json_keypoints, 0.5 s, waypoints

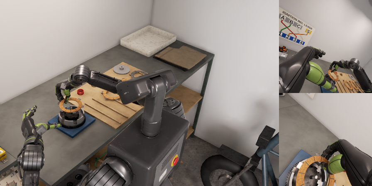R 602 -176 123, 2 0 -100, 100 0 2, 9, tips 15 35 124, 23 58 125, 6 59 125, -10 42 56, -22 42 51. L 408 108 304, 16 -96 -24, -97 -10 -24, 96, tips 15 12 123, 21 -106 124, 4 -106 125, -13 -107 122, -28 -104 102. Base. Camera -335 732 1107, 40 -71 -58, -84 -54 9
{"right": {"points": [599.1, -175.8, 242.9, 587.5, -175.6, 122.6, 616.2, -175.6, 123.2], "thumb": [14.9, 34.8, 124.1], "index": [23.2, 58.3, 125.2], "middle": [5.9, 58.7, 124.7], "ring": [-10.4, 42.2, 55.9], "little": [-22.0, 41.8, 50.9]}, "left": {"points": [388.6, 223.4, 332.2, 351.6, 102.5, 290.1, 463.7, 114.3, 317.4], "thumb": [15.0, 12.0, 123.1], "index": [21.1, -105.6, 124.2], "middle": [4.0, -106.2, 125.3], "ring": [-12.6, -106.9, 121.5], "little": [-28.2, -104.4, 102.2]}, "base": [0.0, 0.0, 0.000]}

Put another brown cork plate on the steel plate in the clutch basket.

{"right": {"points": [598.6, -177.9, 209.5, 592.0, -176.5, 89.3, 611.9, -176.3, 89.8], "thumb": [16.9, 51.5, 118.0], "index": [21.8, 49.0, 122.1], "middle": [5.4, 52.1, 121.7], "ring": [-10.6, 42.4, 55.8], "little": [-21.6, 41.8, 50.7]}, "base": [0.0, -0.2, 0.000]}
